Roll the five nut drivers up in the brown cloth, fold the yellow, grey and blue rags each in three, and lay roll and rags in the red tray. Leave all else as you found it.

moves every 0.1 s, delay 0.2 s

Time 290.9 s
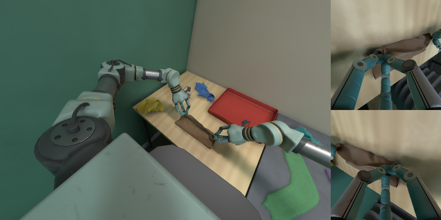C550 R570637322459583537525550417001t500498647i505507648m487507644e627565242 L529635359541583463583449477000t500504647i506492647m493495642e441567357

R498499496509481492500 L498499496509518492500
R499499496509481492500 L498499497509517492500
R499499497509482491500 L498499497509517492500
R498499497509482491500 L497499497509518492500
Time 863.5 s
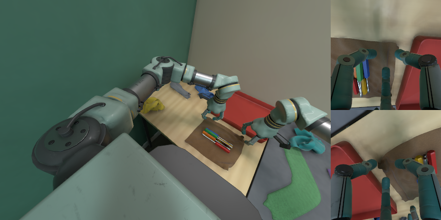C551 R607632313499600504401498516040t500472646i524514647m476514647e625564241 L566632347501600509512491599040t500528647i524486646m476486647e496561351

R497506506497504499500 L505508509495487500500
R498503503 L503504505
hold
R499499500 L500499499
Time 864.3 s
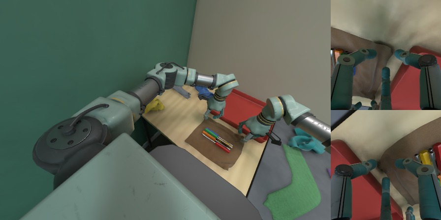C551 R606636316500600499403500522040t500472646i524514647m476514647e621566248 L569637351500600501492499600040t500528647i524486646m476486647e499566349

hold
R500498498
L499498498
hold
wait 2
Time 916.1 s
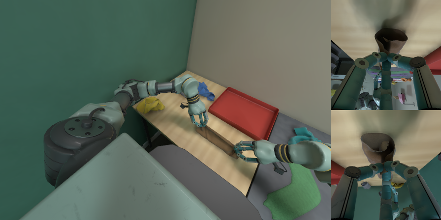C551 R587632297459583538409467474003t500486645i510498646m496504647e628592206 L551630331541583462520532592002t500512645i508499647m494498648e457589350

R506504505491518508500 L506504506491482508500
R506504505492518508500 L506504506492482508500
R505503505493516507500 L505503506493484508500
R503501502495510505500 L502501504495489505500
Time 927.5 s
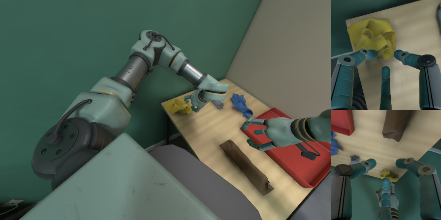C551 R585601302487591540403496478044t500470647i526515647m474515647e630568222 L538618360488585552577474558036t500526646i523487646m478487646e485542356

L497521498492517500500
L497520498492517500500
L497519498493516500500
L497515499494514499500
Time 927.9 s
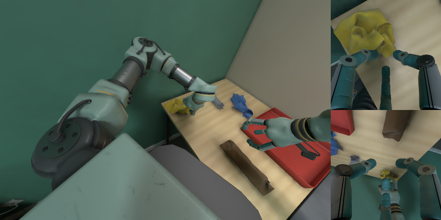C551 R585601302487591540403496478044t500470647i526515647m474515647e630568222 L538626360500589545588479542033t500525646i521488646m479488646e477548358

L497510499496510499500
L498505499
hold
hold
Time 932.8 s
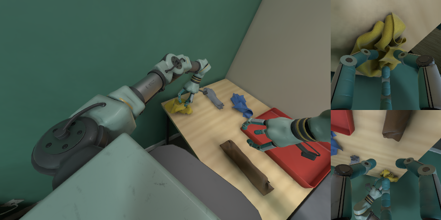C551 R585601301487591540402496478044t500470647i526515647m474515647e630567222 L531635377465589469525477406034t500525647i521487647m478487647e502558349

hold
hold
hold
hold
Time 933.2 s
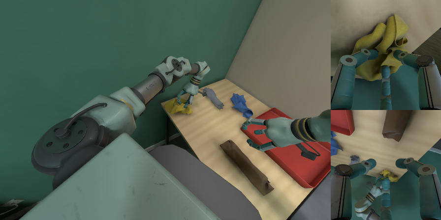C551 R585601301487591540402496478044t500470647i526515647m474515647e630567222 L531638377465589469525477406034t500525647i521487647m478487647e503561349

hold
L497498497
L496498496
hold
L497498497
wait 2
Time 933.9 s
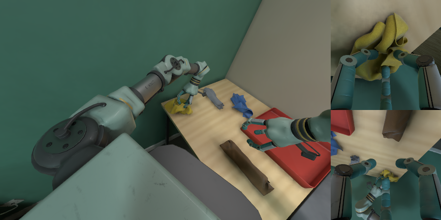C551 R585601301487591540402496478044t500470647i526515647m474515647e630567222 L530638376465589469525477406034t500525647i521487647m478487647e501560350

Lt500494500i495503500m504503500
L497498497
L496499497t500494500
Lt500494500i495503500m504502500
L496499498t500494500i495503500m504502500
L496499497t500494500i495503500m504502500
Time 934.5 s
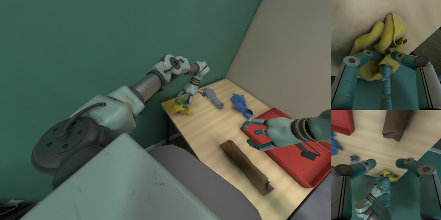C551 R585601301487591540402496478044t500470647i526515647m474515647e630567222 L530638376465589469525477406025t500519647i517490647m482490647e501559350

Lt500494500i495503500m504502500
Lt500494500i495503500m504502500
Lt500494499i495503499m504503500
Lt500493499i495503499m505503500
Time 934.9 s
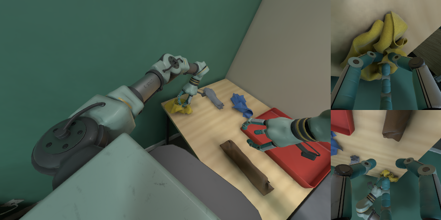C551 R585601301487591540402496478044t500470647i526515647m474515647e630567222 L529638376465589469525477406013t500513647i512493647m486492647e500559350

Lt500494500i495503500m505503500
Lt500494499m505503499
Lt500498499i494505499m506503500
Li498503498m506504499
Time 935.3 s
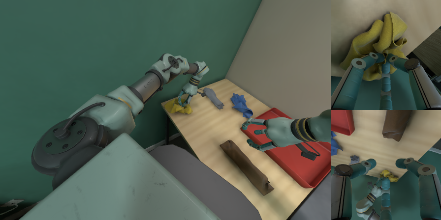C551 R585601301487591540402496478044t500470647i526515647m474515647e630567222 L529638376465589469525477406004t500508648i509494648m490494647e500559350

Lm507504499
Lm508505498
Lt500493497i491505496m507504496
Lt500489495i486508493m511507492
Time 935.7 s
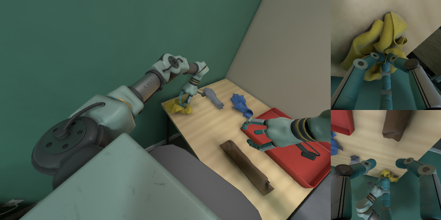C551 R585601301487591540402496478044t500470647i526515647m474515647e630567222 L529638376465589469525477406003t500509648i509494649m492496649e500559350

Lt500486493i481510490m515509489
Li482510489m516509489
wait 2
L499493498
L499488498501499499500
L499483497501498498500e493492505
L499481497502498497500
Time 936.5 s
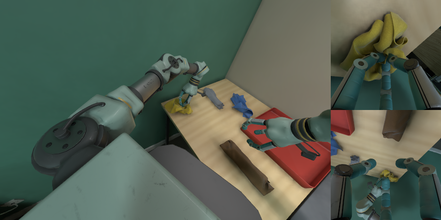C551 R585601301487591540402496478044t500470647i526515647m474515647e630568222 L529638376465589469525477406001t500508648i508495648m493496648e500559350

L499480497502498497500
L500480497502498498500
L500480497501498498500
L501480497501498498500
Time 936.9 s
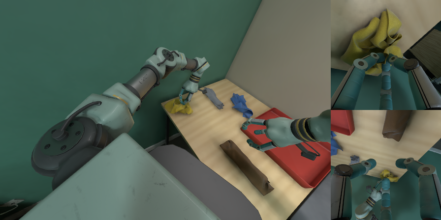C551 R585601301487591540403496478044t500470647i526515647m474515647e630568222 L530632376469590470526478406001t500508648i508495648m493496648e495553353

L501479497501498497500
R499499499501499500500 L501479496501497497500
R499499499502498500500 L501478495502496497500
R499499498503497499500 L502477494502495498500
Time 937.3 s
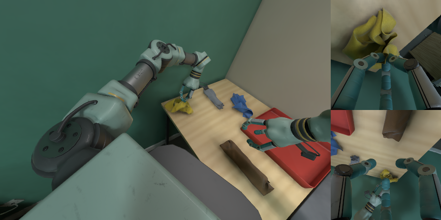C551 R585601301487591540403496478044t500470647i526515647m474515647e630568222 L530625375472591471528479406001t500507648i508495648m493496648e491548354

R498499498504496499500 L504472492502494497500
R498499497506494499500 L506468490501492497500
R498500497507493499500 L507465489502491496500
R498500497508492499500 L508465487502490497500
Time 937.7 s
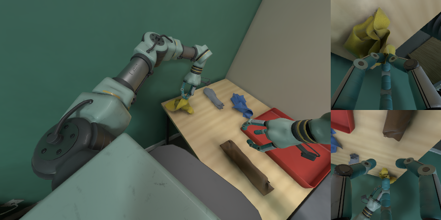C551 R585601301486590542403497475044t500470647i526515647m474515647e630568220 L532617374476593472533480408001t500507648i508495648m493496648e487542355

R498501497508492499500 L508464487502489496500
R497501497508492499500 L508464487502489496500
R498501497508492498500 L508464487502489496500
R497500497508492498500 L508465487501490497500
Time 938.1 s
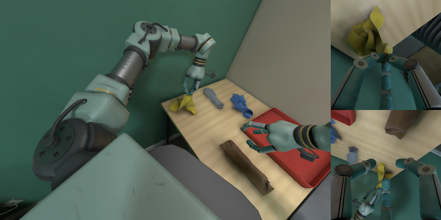C551 R585601301483586549406501466044t500470647i526515647m474515647e631572216 L535605370484595472543481412001t500507648i508495648m493496648e482535356

R498500497508492499500 L508464487501490497500
R498500497508492499500 L508464487501490496500
R498501498508492499500 L508465486501490496500
R497501498508492499500 L508465486500490497500
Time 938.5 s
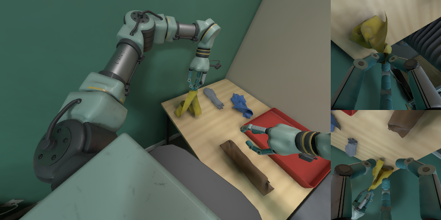C551 R584602300480581555410507457044t500470647i526515647m474515647e631575211 L539593366492596472553481418001t500507648i508495648m493496648e478528355

R497501499509493499500 L508466485499490497500
R497501499509493499500 L508466485498490498500
R497501499509494498500 L508466483497491498500
R497501499509494499500 L508466483496492498500
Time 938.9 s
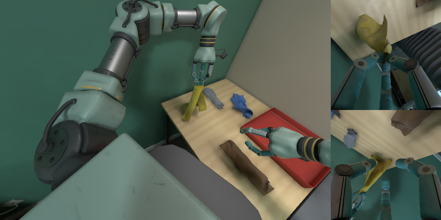C551 R583602300475575561415512449044t500470647i526515647m474515647e631578206 L542580361500596472563479425001t500507648i509495648m493496648e475523354

R497502500509494499500 L509466483496492497500
R497502500509494499500 L508467483496491497500
R497502500509494499500 L508467483496491497500
R496501500509494499500 L508467483496491498500
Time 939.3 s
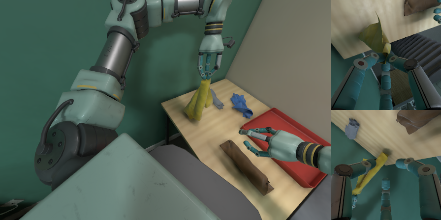C551 R582603300471568567419520444044t500470647i526515647m474515647e630582201 L545568355506595469570474433001t500507648i509495648m493496648e475518352

R496501500509494499500 L508467483496492498500
R497501500509494499500 L508467483496492498500
R497502500509494499500 L508468484496492497500
R497501500508494499500 L507470485496492498500
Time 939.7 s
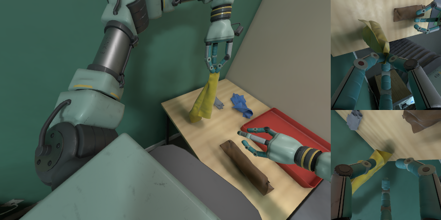C551 R581604301467561572424527441044t500470647i526515647m474515647e628585197 L549557350512593465576469443001t500507648i509495648m493496648e475514351

R497501499506495499500 L505476488497494498500
R498500499505497499500 L503483491498496499500
L501491495
R498499500
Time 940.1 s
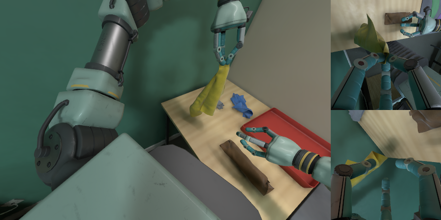C551 R580604301462555575429534439044t500470647i526515647m474515647e627587193 L552546344518591462580464452001t500507648i509495648m493496648e475510349

hold
hold
hold
hold
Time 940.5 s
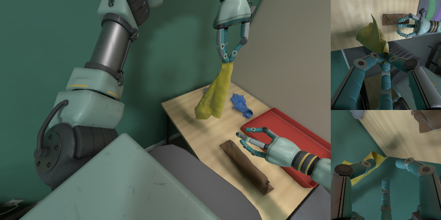C551 R580604301461553576429536439044t500470647i526515647m474515647e627588192 L553544343519591462581464453001t500507648i509495648m493496648e475509348

hold
hold
hold
L500500500
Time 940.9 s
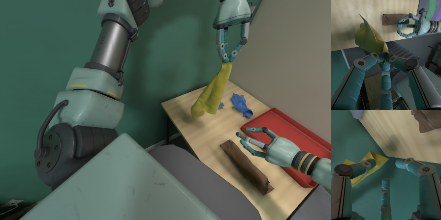C551 R580604301461553576429536439044t500470647i526515647m474515647e627588192 L553544343519591462581464453001t500507648i509495648m493496648e475509348

hold
L500500500
hold
hold
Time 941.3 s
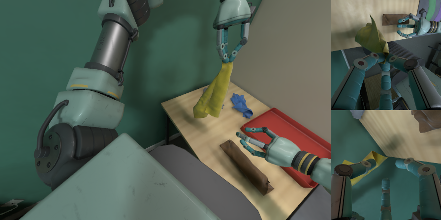C551 R580604301461553576429536439044t500470647i526515647m474515647e627588192 L553545344519591462581464453001t500507648i509495648m493496648e476510348

hold
hold
hold
hold
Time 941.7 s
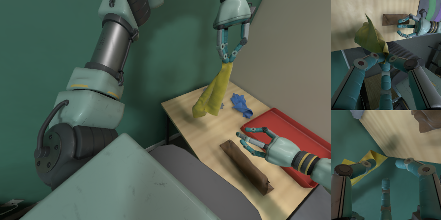C551 R580604301461553576429536439044t500470647i526515647m474515647e627588192 L553545344519591462581464453001t500507648i509495648m493496648e476510348

hold
hold
hold
hold
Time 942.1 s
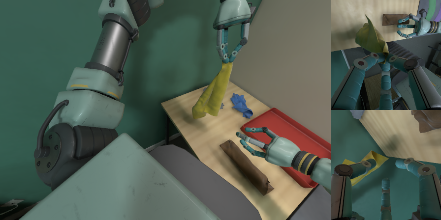C551 R580604301461553576429536439044t500470647i526515647m474515647e627588192 L553545344519591462581464453001t500507648i509495648m493496648e476510348

hold
hold
hold
hold
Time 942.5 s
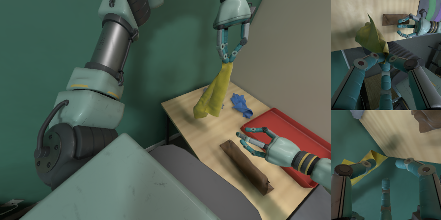C551 R580604301461553576429536439044t500470647i526515647m474515647e627588192 L553545344519591462581464453001t500507648i509495648m493496648e476510348

hold
hold
hold
hold
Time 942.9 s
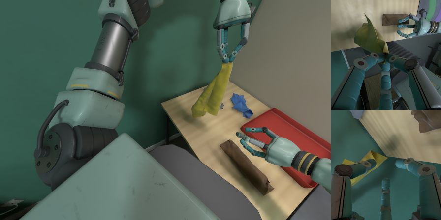C551 R580604301461553576429536439044t500470647i526515647m474515647e627588192 L553545344519591462581464453001t500507648i509495648m493496648e476510348

hold
hold
hold
hold
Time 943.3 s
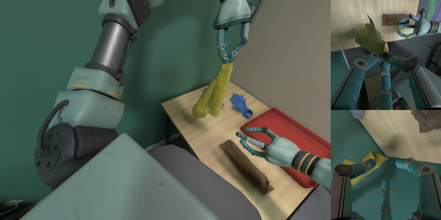C551 R580604301461553576429536439044t500470647i526515647m474515647e627588192 L553545344519591462581464453001t500507648i509495648m493496648e476510348

hold
hold
hold
hold
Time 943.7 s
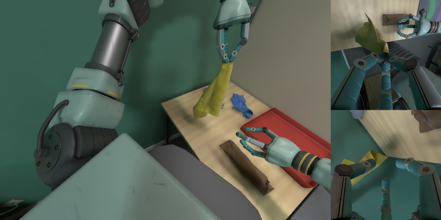C551 R580604301461553576429536439044t500470647i526515647m474515647e627588192 L553545344519591462581464453001t500507648i509495648m493496648e476510348

hold
hold
hold
hold
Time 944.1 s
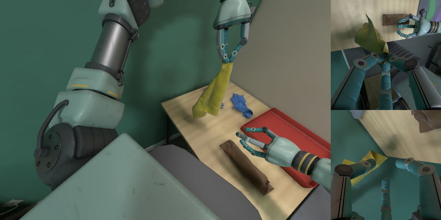C551 R580604301461553576429536439044t500470647i526515647m474515647e627588192 L553545344519591462581464453001t500507648i509495648m493496648e476510348

hold
hold
hold
hold
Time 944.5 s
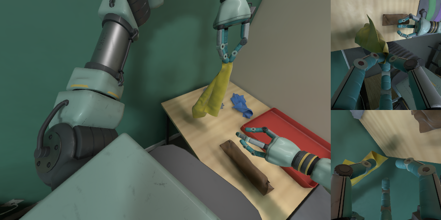C551 R580604301461553576429536439044t500470647i526515647m474515647e627588192 L553545344519591462581464453001t500507648i509495648m493496648e476510348

hold
hold
hold
hold
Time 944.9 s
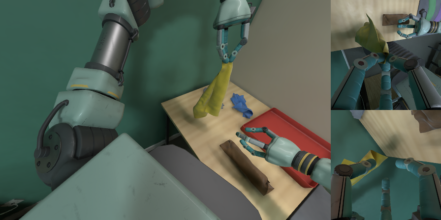C551 R580604301461553576429536439044t500470647i526515647m474515647e627588192 L553545344519591462581464453001t500507648i509495648m493496648e476510348

R500496501500497500500t500501500i499500500m501499500 L498499498500504500500
R501493503501494500500t500505499i495497499m505497499 L497500498500508500500
R502490505501491499500t500504500i497498500m503498500 L496501497501513500500
R502488505501489499500t500503499i497498499m503498499 L496501496501516499500
R502487506501488499500t500506498i493496498m507496498 L495501495500517499500
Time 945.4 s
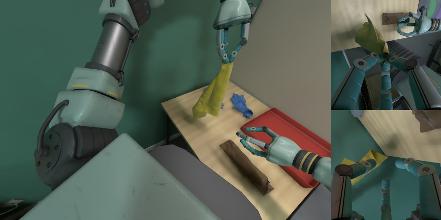C551 R580604302459553575431536437041t500472647i525514646m475514646e627587193 L553545343517590461579464450001t500507648i509495648m493496648e477509348

R502487506502488500500t500499500i500500501m501500500 L495501495500517500500
R502487506502489500500t500499501i501501501m499501501 L495501496500517500500
R503487506502489500500t500497501 L495501495501518500500
R502486506502489500500 L495501495500518500500
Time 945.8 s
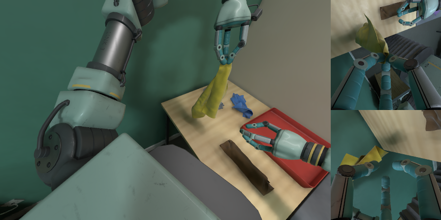C551 R581600304449552569441538428029t500477645i520511645m480511645e629584197 L551546342510591459567463435001t500507648i509495648m493496648e479509347

R501487506502488500500 L495501495500517500500
R500488507502488499500 L496501496500517500500
R498489508501488499500 L496502496500517500500
R496490509501489500500 L496502496500517500500
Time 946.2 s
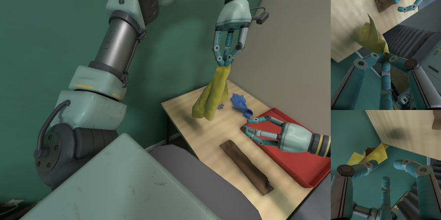C551 R582595306440550562452540422036t500474646i522513647m478513646e629582202 L550546341500591458551463422001t500507648i508495648m493496648e483507345

R494491510501489500500 L496502496500517500500
R493492510502489500500 L497502495500517500500
R492492511502489500500 L497502495501518500500
R491492511501489501500 L497502495501518500500
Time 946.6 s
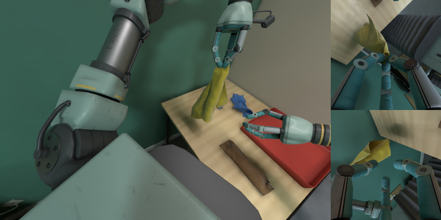C551 R581592309432549554464541416036t500474646i522513647m478513647e629581209 L549547340492591459533463413001t500507648i508495648m493497648e487506343

R491492511501489501500 L497502496500517500500
R491492511501489500500 L497502495500517500500
R492493511502489500500 L497502496500517500500
R492492510502490500500 L497502495500516500500
